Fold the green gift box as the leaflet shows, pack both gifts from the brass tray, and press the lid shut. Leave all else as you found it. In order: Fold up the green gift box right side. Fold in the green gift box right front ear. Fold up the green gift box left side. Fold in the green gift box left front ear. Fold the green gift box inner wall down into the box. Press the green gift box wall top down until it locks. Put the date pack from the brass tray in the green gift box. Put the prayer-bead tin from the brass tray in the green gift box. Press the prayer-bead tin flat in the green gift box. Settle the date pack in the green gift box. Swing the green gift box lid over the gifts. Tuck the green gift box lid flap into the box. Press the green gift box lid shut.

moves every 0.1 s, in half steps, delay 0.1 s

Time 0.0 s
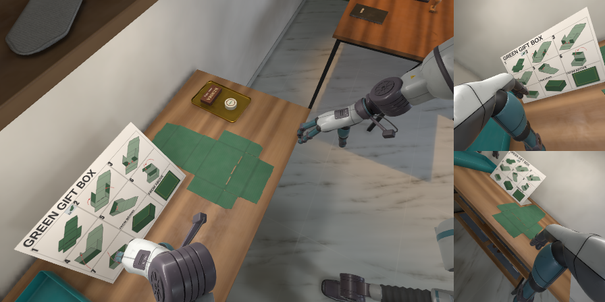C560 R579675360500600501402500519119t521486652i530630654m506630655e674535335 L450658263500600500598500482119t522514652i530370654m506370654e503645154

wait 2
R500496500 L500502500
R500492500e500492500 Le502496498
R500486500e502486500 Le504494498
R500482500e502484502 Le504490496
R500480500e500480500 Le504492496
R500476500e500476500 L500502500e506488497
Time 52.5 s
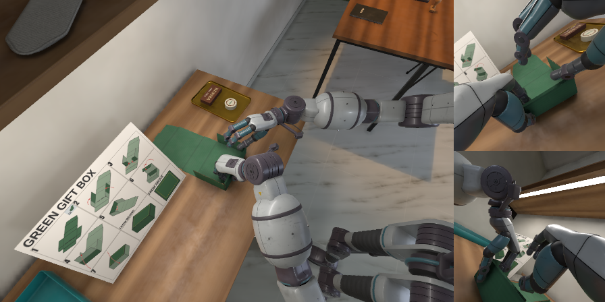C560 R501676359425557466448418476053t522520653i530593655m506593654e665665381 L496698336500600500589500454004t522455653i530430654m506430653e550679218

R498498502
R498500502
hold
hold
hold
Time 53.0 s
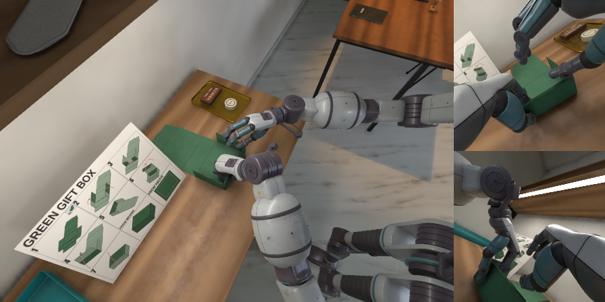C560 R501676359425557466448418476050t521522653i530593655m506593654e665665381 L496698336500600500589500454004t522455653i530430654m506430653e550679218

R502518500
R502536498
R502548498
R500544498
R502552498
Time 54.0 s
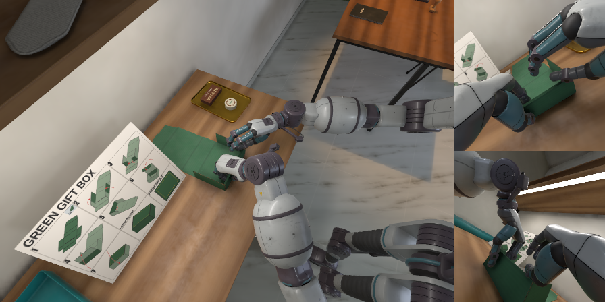C560 R503685360427560467446420475024t520549648i530593655m506593654e666667377 L496698336500600500589500454004t522453652i530429654m506429654e550678218

R482498494t504452504e487516483
R480458496t505447503e490502501 Lm500503499
R480458498t505449500e489508493 Lt500498499m500502499
R488478503t502462497e492516479 Lt500496498i500501499
hold
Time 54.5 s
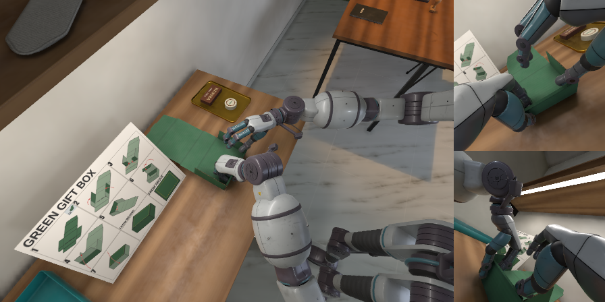C560 R501679359427560467445420475065t527508654i530593655m506593654e665663383 L496699336500600500589500454004t522455653i530431654m506430654e550679218

hold
Rt497496499
Rt497501499
Rt496505500
Rt495507500
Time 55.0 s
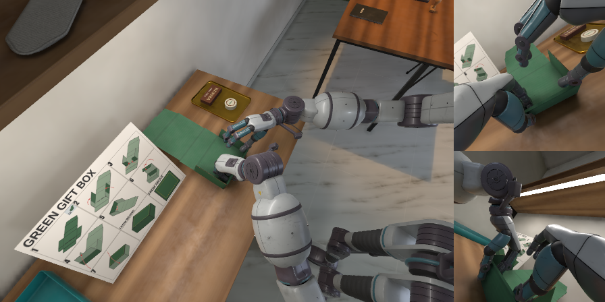C560 R500678359426558466447419476073t527500652i530593655m506593654e665665381 L496698336500600500589500454005t522456653i530431653m506430654e550679218

Rt496509500
R500504498t497514499
Rt498515499
Rt499512500
Rt500507501
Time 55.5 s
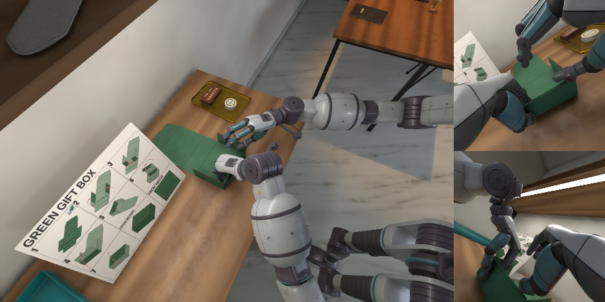C560 R500678359426557466448418476055t520518652i530593655m506593654e665666380 L495698336500600500589500454004t522454652i530430654m506430655e550679218

R500492500500496498500t501503501 Lt500498499i500501500m500501499
R500466502502486496500 Lt500499500i500501500m500501500
R492454517507474487500t501496500i500505500m500505500 Lt500501500i500499500m500499500
R480470548516466473500t500492500i500508500m500508500e431424598 Lt500501500
R469492578524466462500t500490500i500511500m500510500e410426588 L500496500t500499500i500500499m500500499
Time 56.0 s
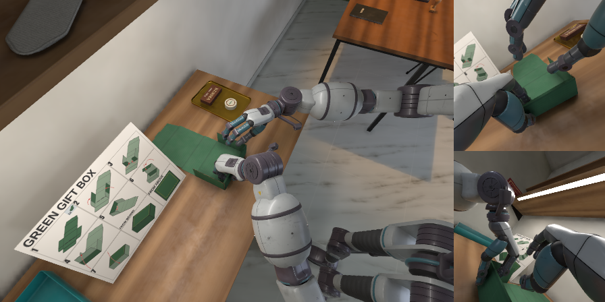C560 R500672361433563460447422467055t522521653i530596655m506596654e662660388 L496698336500600500589500454006t522455652i530430654m506429655e550679218

R464506591526482456500t500491500i500508500m500508500e416422581 L500462500t500499500m500500499
R463510599526502452500e432408582 L498426496t500503500i500497500m500497500
R465510601528518454500 L493408487t500509500i500491501m500491500
R465512603528526456500 L484422472t500513500i500488501m500488500
R465518601524532458500 L467456445t500509501m500491500
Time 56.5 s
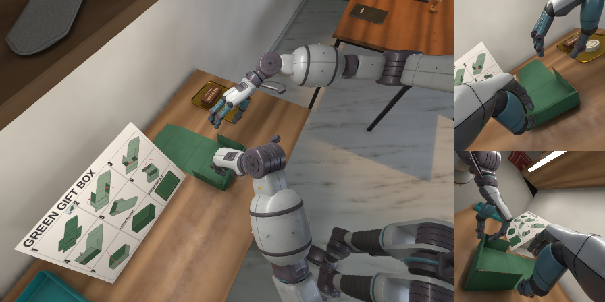C560 R492674385464590474425456451075t521510653i530605655m506605654e642639409 L495683335499600500589501454017t522461652i530423654m506423654e546677221

R463516603520536462500 L449482419498502500500t500504501e474488433
R463516603515544467500 L438494406e476486413
R463516603510552473500 L438496404500504498500
R464514605506560480500 L442496406
R466516607503566484500 L444496407500502500500
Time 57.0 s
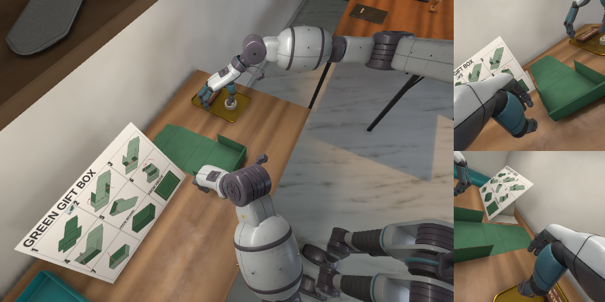C560 R484679412487599494403486480075t521510653i530605655m506605654e629627415 L482679314500600500588500452030t521467653i530417654m506416654e541673206

R466518605503570486500 L442496406500502500500
R464518605503570486500 L440498406
R463518603503570486500 L438496406500502500500
R465518595503564488500 L447498415
R479514558503540492500 L467498447e494478451
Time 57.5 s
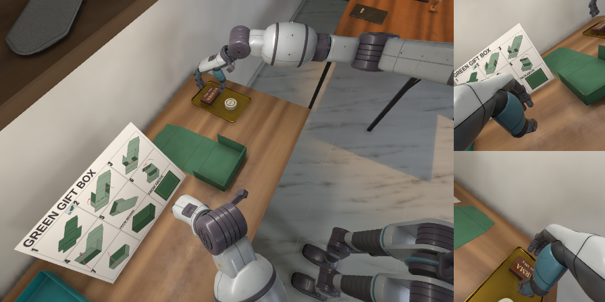C560 R475682440498600498408499539075t521510653i530605655m506605654e616625413 L467678291500600500587500451030t521467653i530417654m506416654e539668185

R492506521504516498500
L502500500
R504504498502500500500
R502504498
L498500500
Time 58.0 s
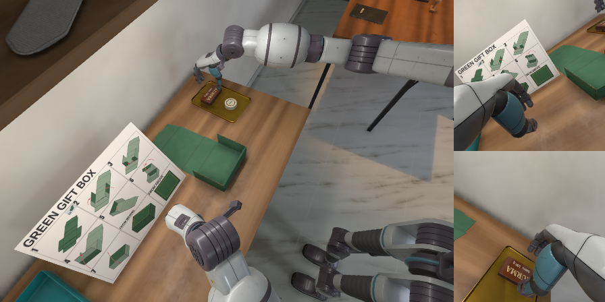C560 R474683445500600500413500550075t521510653i530605655m506605654e609626411 L465677286500600500587500451030t521467653i530417654m506416654e539665179

hold
hold
R500502498
hold
hold
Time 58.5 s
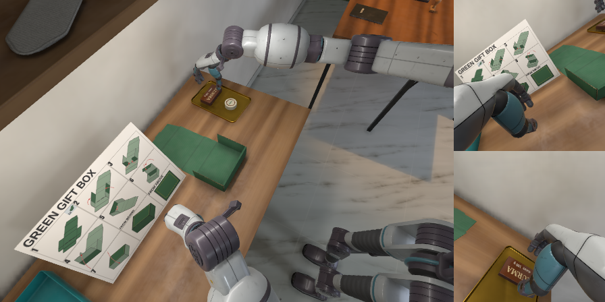C560 R474683445500600500413500550075t521510653i530605655m506605654e609626411 L465677286500600500587500451030t521467653i530417654m506416654e538665179

hold
R502542500t500504500i500498500m500498500
R504580500t500507500i500495500m500495500
R504586498
R500554500t500501500i499500500m500499500
R498532502t500504500i500498500m500499500
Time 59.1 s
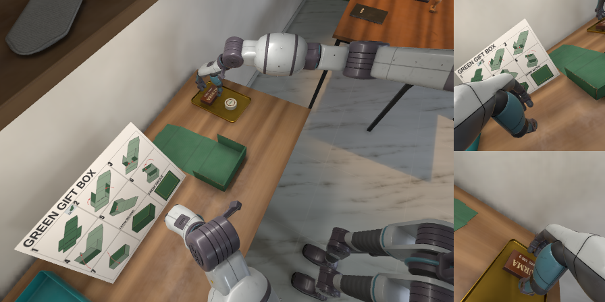C560 R474695444501600499413501549065t522516653i530601655m506601654e609630408 L465678286500600500587500451030t521467653i530417654m506416654e539665179

R502534498t500500501m500499500
R502524498t500502500
R500508500t500506500i500495500m500497500
Rt500500499i500499500m500499500
Rt499500500i500499500m500499500
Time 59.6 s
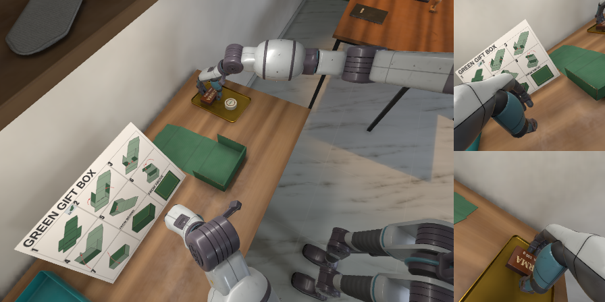C560 R474701445500600500413500549061t522518653i530599655m506600654e608632406 L465677286500600500587500451030t521467653i530417654m506416654e538665179

Rt500502500i500496500m500496500
Rt500504500i500495500m500493500
Rm500490500
Rt500504500i500494500m500495500
Rt500499500m500502500
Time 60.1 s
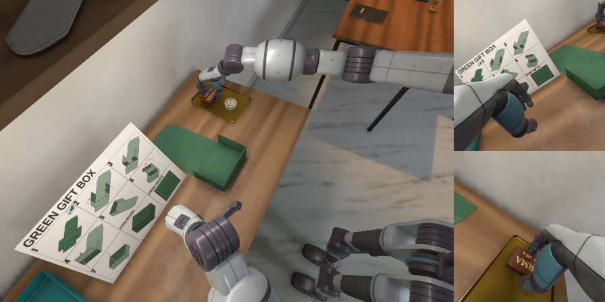C560 R474701445500600500413500550054t521520653i530596655m506593655e608632406 L465678286500600500587500451030t521467653i530417654m506416654e539665179

Ri500494500
Rt500503500i500498500m500498500
Rt500509499i500495499m500495499
Rt501513499i500493499m500494499
R500504500i500492499
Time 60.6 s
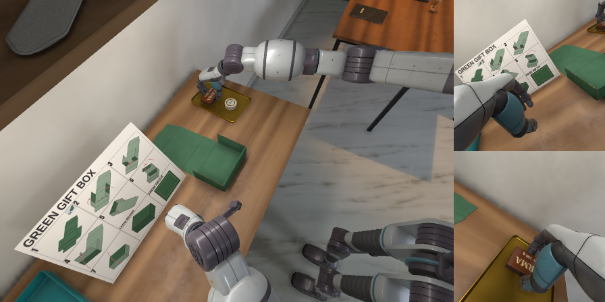C560 R474701445499600500413499550053t521520653i530593655m506593655e608632406 L465678286500600500587500451030t521467653i530417654m506416654e539665179

R500492500t501513499i500492499m500495499e501492508
R500476500m500494499e505486512
R500438500e508476519
R500408502e510468521
R500426500
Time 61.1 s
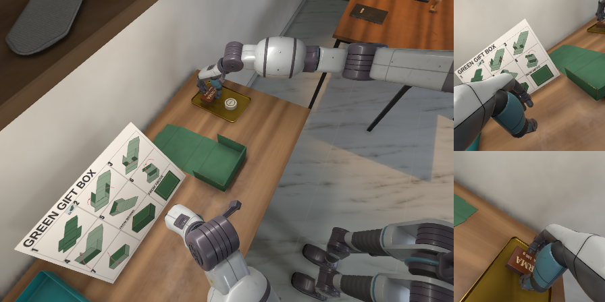C560 R474696445500600500413500550050t522521654i530592655m506592655e609630408 L465678286500600500587500451030t521467653i530417654m506416654e538665179

hold
hold
hold
hold
R502498500
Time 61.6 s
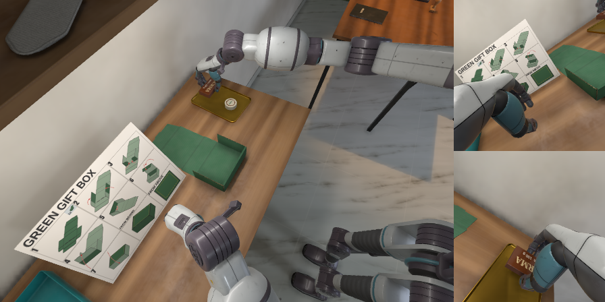C560 R474687445500600500413500550050t522521654i530592655m506592655e610627410 L465678286500600500587500451030t521467653i530417654m506416654e538665179

hold
R504496500
hold
hold
hold
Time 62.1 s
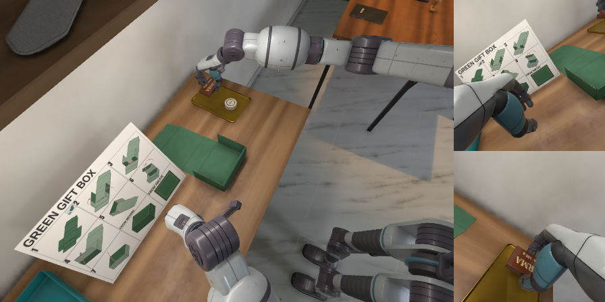C560 R475686445500600500413500550050t522521654i530592655m506592655e610626411 L465677286500600500587500451030t521467653i530417654m506416654e538665179

R505484462500476500500
R511470425500454500500
R515464403500442500500
R517472401500440500500
R515480397498438500500
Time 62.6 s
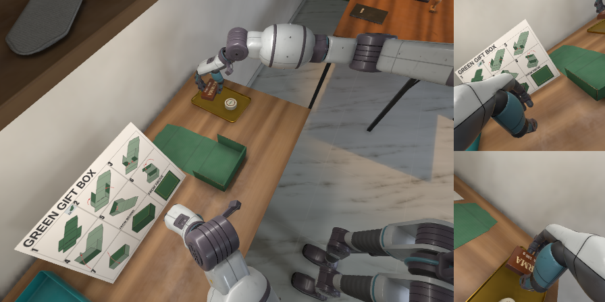C560 R476683436500600501405500531050t522521654i530592655m506592655e615625413 L465677286500600500587500451030t521467653i530417654m506416654e538665179

R516486393498436500500
R516492391496436500500
R516496391496436500500e496498500
R516496391498436500500
R516496391498438498500
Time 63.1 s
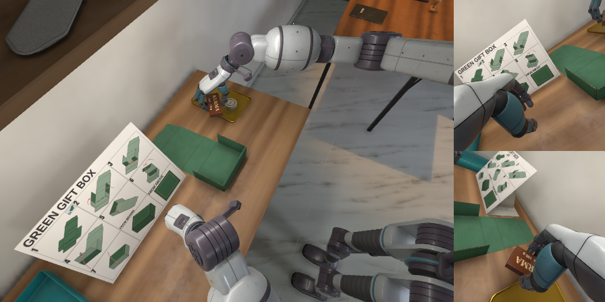C560 R481679407499600501404500473050t522521654i530592655m506592655e618625414 L465678286500600500587500451030t521467653i530417654m506416654e538665179

R516496391498438498500
R516498391498438498500
R516496393498438500500
R516496393498440500500t500513498m500495499
R516500393498452498500
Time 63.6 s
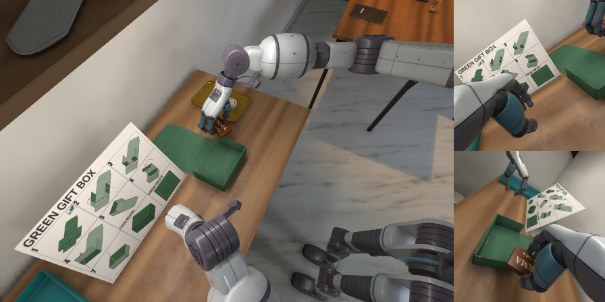C560 R485678380499600501431500428050t522521654i530592655m506592655e612627411 L465678286500600500587500451030t521467653i530417654m506416654e538665179

R516508395498466498500
R514530417498482498500e484518482
R509554443e495524484
R505580472e502530480
R501590490
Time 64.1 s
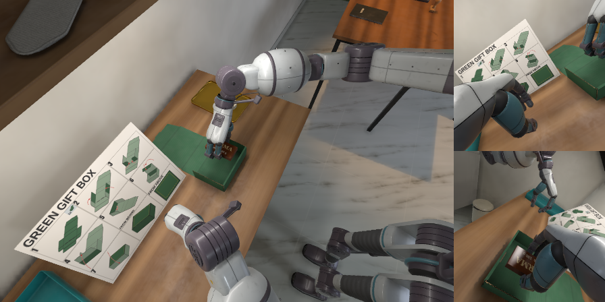C560 R488684358500600501452501412050t522522653i530592655m506592655e607631406 L465678286500600500587500451030t521467653i530417654m506416654e538665179

R500570500
R500544500
R500526500
R502524500t500509499i500494499m500496499
R500516500t500503500i500498500m500499500
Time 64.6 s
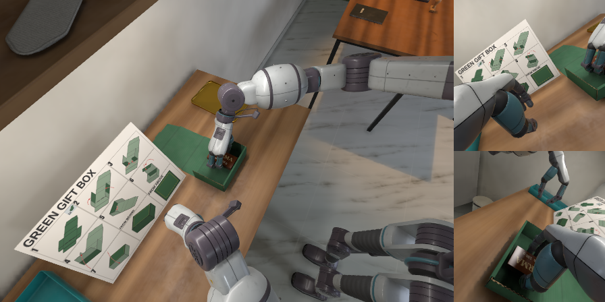C560 R489699357500600500452500412050t521522653i530592655m506592655e607637402 L465677286500600500587500451030t521467653i530417654m506416654e538665179

Rt500499500i500501500m500501500
R500500500
Ri500501500m500501500
Rt500499500i500501500m500501500
Rt500497500i500503500m500503500
Rt500494500i500507500m500507500
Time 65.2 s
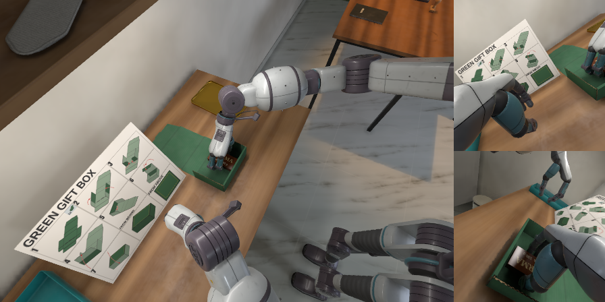C560 R489701357500600500452500412055t521519654i530594655m506594655e607638401 L465678286500600500587500451030t521467653i530417654m506416654e538665179

Rt500494500i500505500m500506500
Rt500496500
Rt500501500
hold
Rm500499500
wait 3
R498500500
hold
R498500500
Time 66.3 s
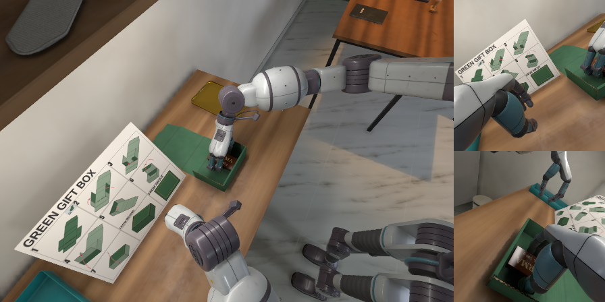C560 R489701357500600500452500412064t521516654i530600655m506600655e607638401 L465678286500600500587500451030t521467653i530417654m506416654e538665179

hold
hold
R500460502
R500420502t500499500i500502500m500502500
R499396510500502500500t500495500i500505500m500506500
R504414518500506498500t500493500i500507500m500508500e505462529
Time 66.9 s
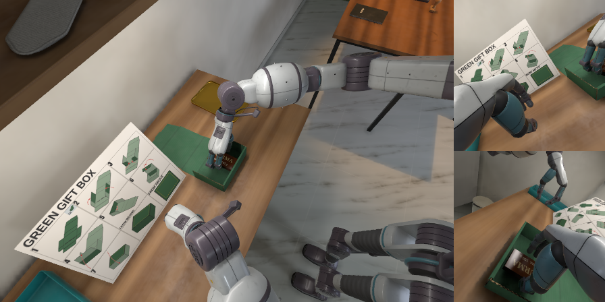C560 R488694357499600500452500412064t521516654i530600655m506600655e607635403 L465677286500600500587500451030t521467653i530417654m506416654e538665179

R508436547500516498500
R507456573498526500500
R512476591498532500500
R513486596500532500500
R513492600500534500500
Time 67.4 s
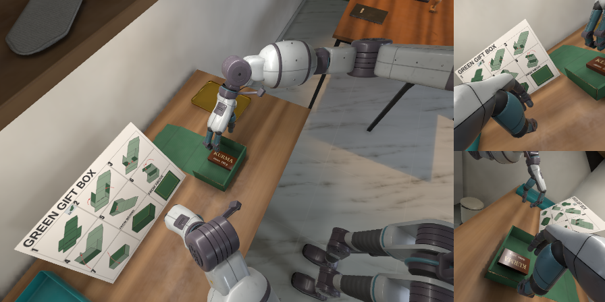C560 R490679370500600500438500421078t521509654i530607655m505608655e613628411 L465678286500600500587500451030t521467653i530417654m506416654e538665179

R513498602500534500500
R515506606500536500500e546484520
R515512606502536500500e545484518
R514514608502536500500e541486516
R513514604500536500500e535490511
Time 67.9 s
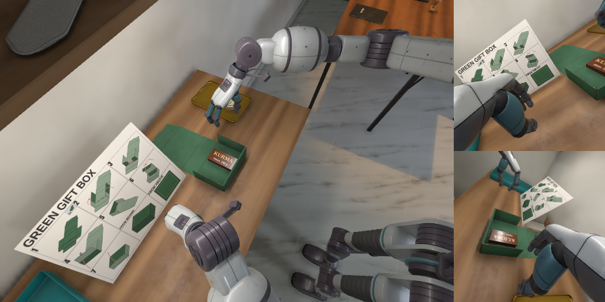C560 R493679396500600500418500443078t521509654i530607655m505608655e624624416 L465677286500600500587500451030t521467653i530417654m506416654e538665179

R513514604500536500500
R513514602502534502500
R515516602502534500500
R513514596502532500500
R508508563502522500500
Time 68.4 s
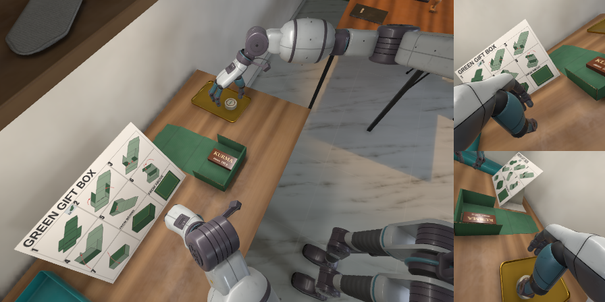C560 R497682422500600499404500471078t521509654i530607655m505608655e632623418 L465678286500600500587500451030t521467653i530417654m506416654e538665179

hold
hold
hold
hold
R500542502t500501500m500498500
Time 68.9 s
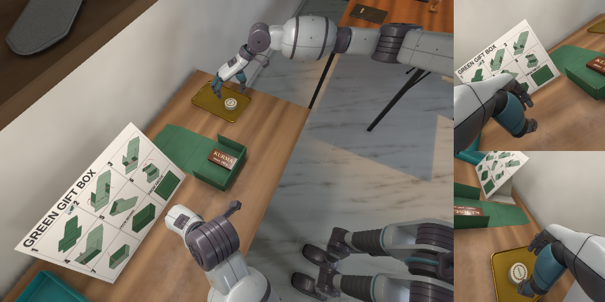C560 R498683430500600500402500480078t521509654i530607655m505608655e633622418 L465678286500600500587500451030t521467653i530417654m506416654e538665179

R502578504t500505500i500497500m500495500
R502586502
R500552502i500496500m500495500e497514492
R498534500t500499500i500501500m500499500
R502532498t500502499i500498499m500498499
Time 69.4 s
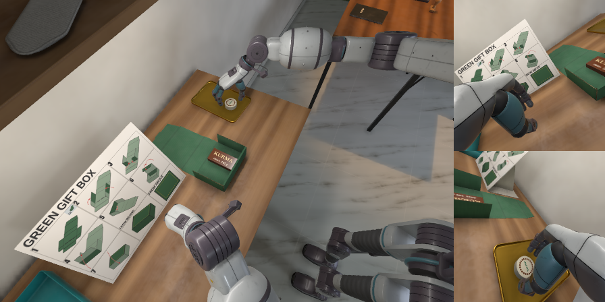C560 R497696431500600500402500480070t521513654i530604655m506603655e631627416 L465677286500600500587500451030t521467653i530417654m506416654e538665179

R502524496t500499500i500499500
Rt500501500i500499500
R500500502t500505500i500497500m500498500
Rt500509500i500495500m500496500
Rt500511499i500493500m500495500
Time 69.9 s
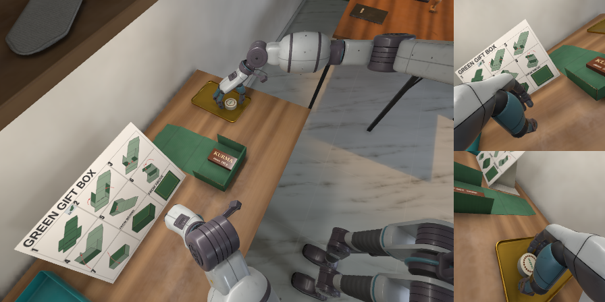C560 R498701430500600500402500480067t521514653i530602655m506600654e631628415 L465677286500600500587500451030t521467653i530417654m506416654e538665179

R500498500t501511499i500493500m500494500
R500488500t501510498i500493499m500494499
R500472500t500508499i500492499m500494499
R500436500t500508499m500494499
R500412500t500509499
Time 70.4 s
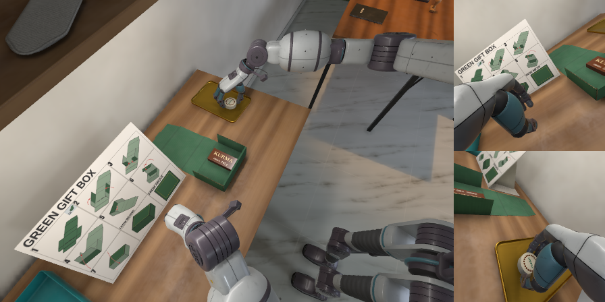C560 R498698430500600500402500480049t522525652i530595654m506593654e631627415 L465678286500600500587500451030t521467653i530417654m506416654e538665179

R500430500t500510499i499493499
hold
hold
R498502502
hold
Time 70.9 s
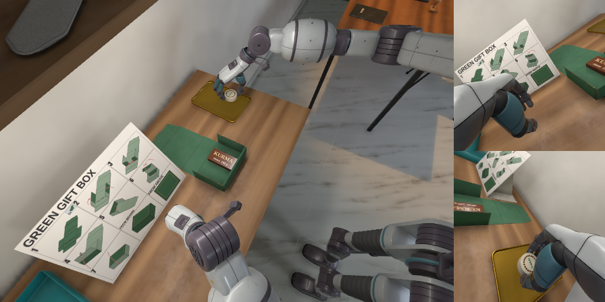C560 R498686430500600500402500480048t522524653i530594654m505592654e633623418 L465678286500600500587500451030t521467653i530417654m506416654e539665179

hold
R492484459500512500500
R483468418500522500500
R476462391500528500500
R476470391500528500500
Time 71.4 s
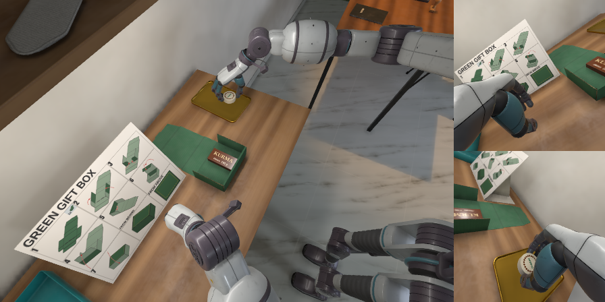C560 R496684423500600500401500487048t521524653i530594654m505592654e634623418 L465678286500600500587500451030t521467653i530417654m506416654e538665179

R474482387500530500500
R474490385500530500500e472530479
R473496381500530500500e462536472
R474498383500530500500e453542466
R474498383500528500500e447548459
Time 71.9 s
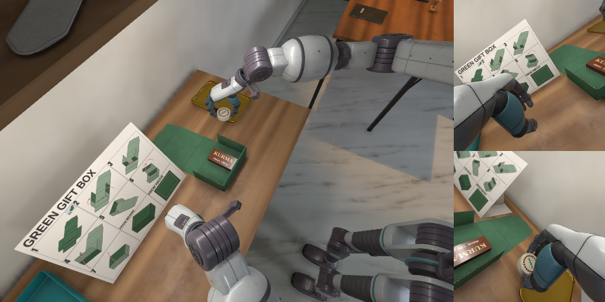C560 R490679395500600500401500513048t521524653i530594654m505592654e629629414 L465678286500600500587500451030t521467653i530417654m506416654e538665179

R474498385500528500500e440548454
R474496385500528500500
R474498385500530498500
R474500385500528498500
R474504385502522498500
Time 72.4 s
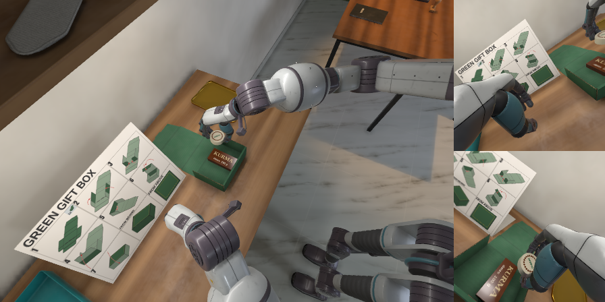C560 R484678369499600499407500536048t521524653i530594654m505592654e614642401 L465677286500600500587500451030t521467653i530417654m506416654e538665179

R477520400502512498500e441532440
R481542418e460526450
R490574453e489528465
R498596478500500500500e510532473
R500586498e518526484
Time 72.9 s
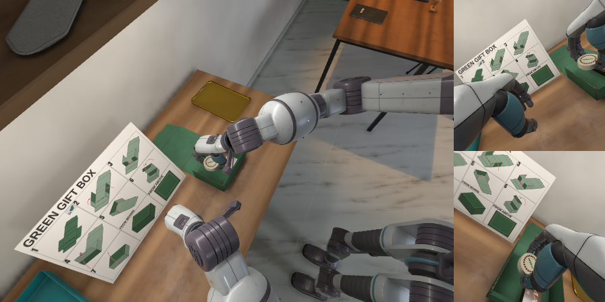C560 R479686344500600500412500548048t521524653i530594654m505592654e602650387 L465677286500600500587500451030t521467653i530417654m506416654e538665179

R500556502e513514489
R500534502e509508495
R502532500t500508499i500495500m500497500
R502520498t500503500i500498500m500499500
Rt500499500i500501500m500501500
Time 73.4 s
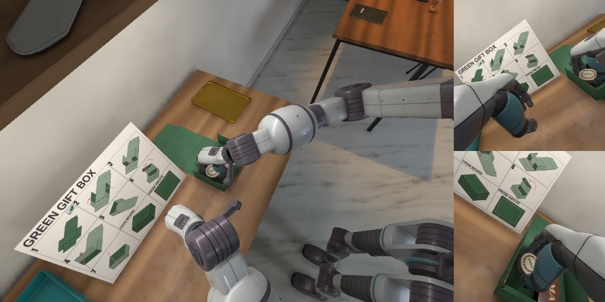C560 R479701343500600500412500548048t521524653i530594654m505592654e605655384 L465678286500600500587500451030t521467653i530417654m506416654e538665179

R500502500
Rt500499500i500501500m500501500
Ri500501500m500501500
Rt500497500i500504500m500503500
Rt500492500i500508500m500507500
Ri500510500
